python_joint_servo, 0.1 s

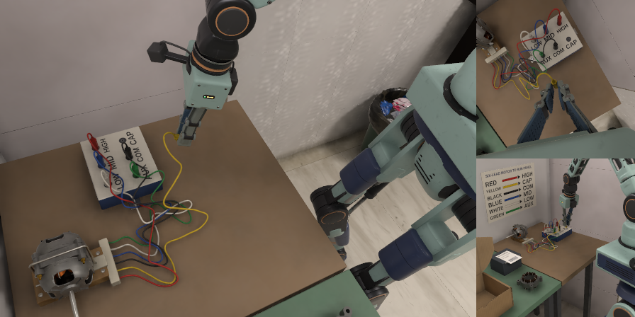R joints 9 36 -1 106 -3 25 -3, 566 -105 144, 22 -7 -97, -9 -99 5, 12. Torso joints 407. Base. Camera 641 377 705, -22 -57 -79, -96 25 10
arm.servo_j([0.163, 0.635, -0.017, 1.843, -0.052, 0.437, -0.046])
arm.gripper.move(0.012)
torso.move(0.407)
base.move(0.000, 0.000, 0.000)

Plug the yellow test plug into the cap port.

arm.servo_j([0.237, 0.645, 0.016, 1.877, -0.034, 0.226, -0.085])
arm.gripper.move(0.000)
